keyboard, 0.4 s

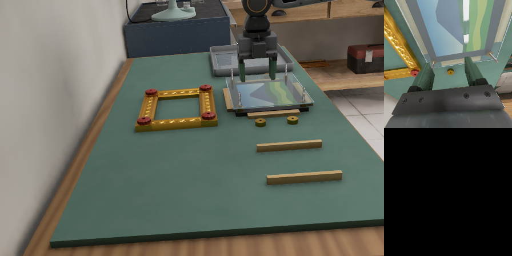R 143 334 1024, 0 100 0, 100 0 1, 66. Base. Camera 448, -3 42 91, 100 8 0

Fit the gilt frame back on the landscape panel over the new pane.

B 9 0 0.0
